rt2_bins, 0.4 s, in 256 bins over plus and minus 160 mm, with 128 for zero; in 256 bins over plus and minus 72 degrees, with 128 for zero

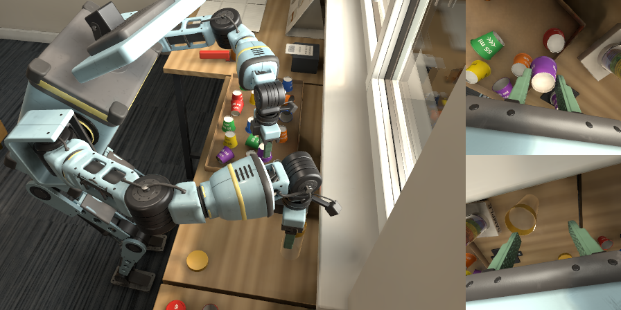R 658 -301 173, -1 1 -100, 0 -100 -1, 78. L 562 11 119, 0 0 -100, 41 -91 0, 39. Base. Camera 614 -845 1002, -12 67 -73, 98 17 0

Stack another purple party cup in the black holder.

0 128 128 128 128 128 128 73 88 62 135 128 128 112 165 128 128 128
